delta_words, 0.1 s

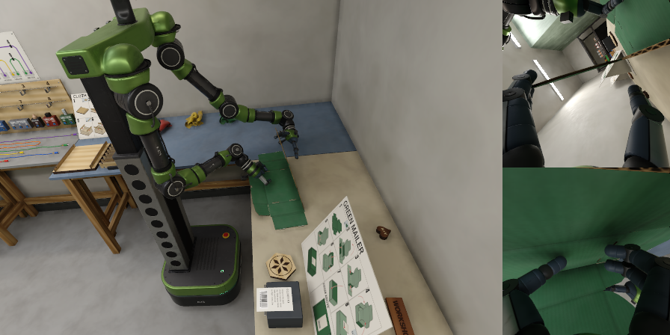R -7 978 1108, 58 73 35, -33 -18 92, 50, tips 0 -35 130, 12 32 131, -12 32 131. L 103 861 1193, -26 -11 -96, 62 74 -25, 126, tips 0 73 146, 12 -77 145, -12 -84 142. Base. Camera 992, -6 63 77, 100 10 0

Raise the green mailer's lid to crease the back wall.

R left 1 down 12 near 2 tipaway 1 tipleft 1 open 9t500491504i500500500m500500500 L right 7 down 4 away 42 tipaway 2 ccw 2 close 6t500489499i500503502m500510504 B500500500
